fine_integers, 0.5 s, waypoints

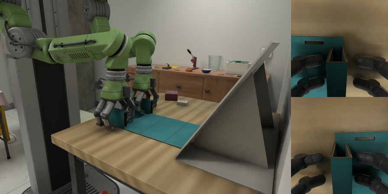R 440 -19 2, 0 -5 -100, -11 99 -5, 44, tips 18 -29 130, 18 30 131, -18 30 130, -18 -30 130. L 420 135 4, 0 -2 -100, -12 99 -2, 45, tips 18 30 130, 18 -31 131, -18 -30 130, -18 29 131. Base. Camera 891 -385 262, -64 72 -27, 75 66 1
44027,-1860,245,1661,-31354,795,4378,1842,-2933,13032,1842,3045,13063,-1842,3029,13034,-1842,-2959,13015,41988,13549,354,-1834,31352,-253,4485,1846,2959,13041,1842,-3127,13095,-1842,-3032,13015,-1842,2927,13051,0,0,0

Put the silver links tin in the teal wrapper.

43995,-1811,7182,1662,-31359,789,4448,1842,-3025,13030,1842,3032,13059,-1842,2949,13082,-1842,-3072,13029,41924,13532,7286,-1840,31363,-253,4342,1844,2931,13020,1842,-3024,13042,-1842,-3041,13002,-1842,3030,13009,-7,6,-1
